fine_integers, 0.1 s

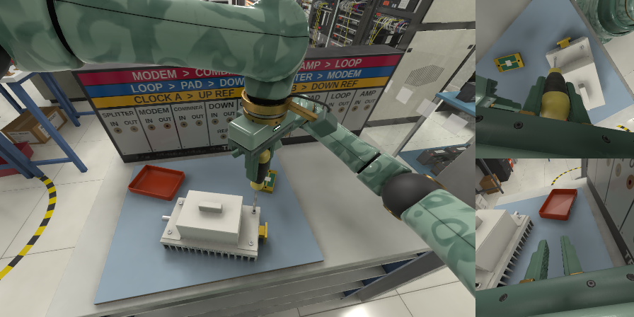R 568 -53 128, -8 88 -46, 100 10 0, 20. L 406 -80 221, 0 0 -100, -63 78 0, 29. Base. Head -7 44. Camera 161 -10 492, 71 -9 -70, -12 -99 0
56846,-5320,12831,-14644,-16164,-8905,1966,40559,-8032,22067,-10428,29618,34,2876,0,0,0,-1237,7702

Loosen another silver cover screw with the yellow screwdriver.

56867,-5330,12827,-14648,-16162,-8903,1966,40438,-8028,21815,-17343,26280,107,0,4,-6,-1,-1241,7703
